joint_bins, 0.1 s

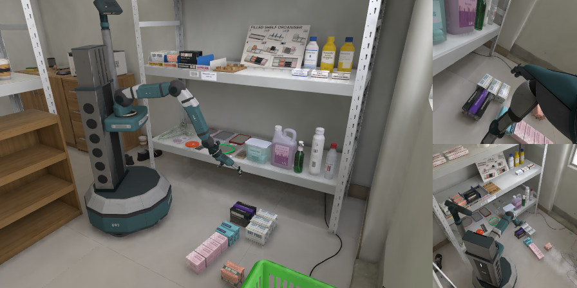R joints 11 72 85 -15 26, 687 -95 386, 12 24 -96, 85 -52 -3, 96, tips 15 -36 106, 21 130 107, 4 130 108. Torso joints 347. Base. Camera 683 -1653 1253, -4 92 -40, 100 4 -1

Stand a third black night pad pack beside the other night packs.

128 147 95 145 129 255 128 128 128 128 128 128 128 128 128 128 128 128 128
